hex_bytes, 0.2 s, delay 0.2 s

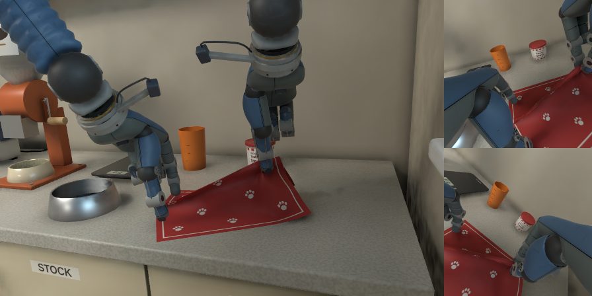R 81 208 725, 4 100 0, 8 0 100, 0, tips 27 63 199, 31 86 201, 11 72 101, -19 69 90. L -135 274 717, 24 97 -2, -8 0 -100, 66, tips 26 -12 198, 27 -138 200, 11 -70 120, -19 -64 106. Camera 1189, -2 24 97, 100 6 0

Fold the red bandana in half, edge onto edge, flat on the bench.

7FC7FE800800800800FF780080080080080080080080080080080080082A7ED805800800800B988017BB800800853800800800800800800800
